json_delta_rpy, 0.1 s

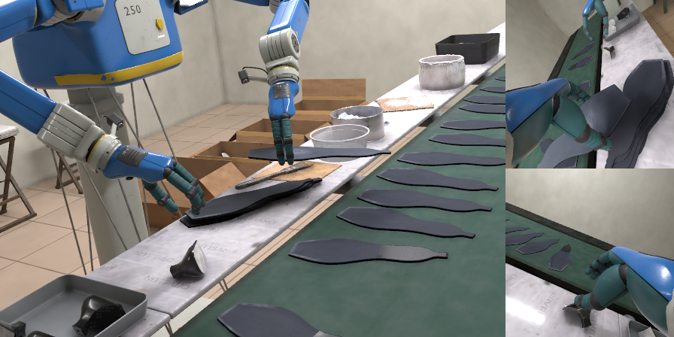R 556 -458 118, 23 40 -89, 97 -9 21, 46, tips 15 16 125, 21 78 125, 5 78 125. L 567 -140 108, 0 -1 -100, -51 86 -1, 85, tips 15 3 125, 21 -96 126, 4 -98 126. Base. Camera 1197 -1181 479, -54 78 -31, 84 53 -13

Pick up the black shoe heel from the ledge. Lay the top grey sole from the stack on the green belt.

{"right": {"position": {"x": -2.3, "y": -4.1, "z": -1.3}, "rotation": {"roll": 2.1, "pitch": -0.1, "yaw": -3.4}}, "left": {"grip": 0.74}}
